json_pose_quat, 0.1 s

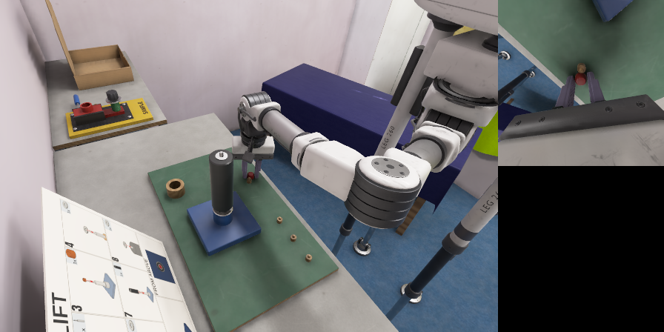R 569 -296 27, 0 -1 -100, 87 -50 1, 24. Base. Camera 939 193 606, -44 -60 -67, -83 56 4
{"arm": {"position": [0.569, -0.296, 0.027], "rotation": [0.005, 0.866, 0.499, -0.003], "gripper": 0.024}, "base": [0.000, 0.000, 0.000]}

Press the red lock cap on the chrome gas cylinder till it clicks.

{"arm": {"gripper": 0.000}}
